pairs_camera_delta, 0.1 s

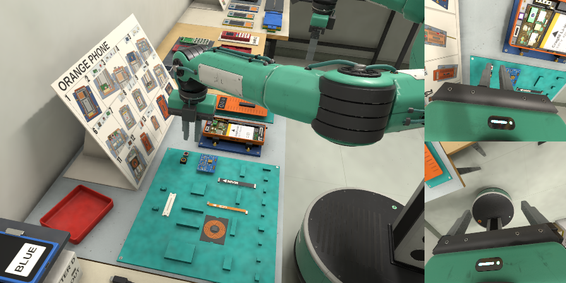R 328 -304 1086, -5 76 64, 34 -59 73, 110. L -54 -16 866, -6 76 65, 98 16 -10, 18. Base. Camera 1406, 6 -76 -64

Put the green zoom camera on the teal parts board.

R: position x=+0 y=+0 z=+0 rotation rx=+0.0 ry=+0.0 rz=+0.0 | L: position x=+26 y=-27 z=+29 rotation rx=-0.2 ry=+0.1 rz=-0.1 | base forward=+0 left=+0 turn_left=+0.0
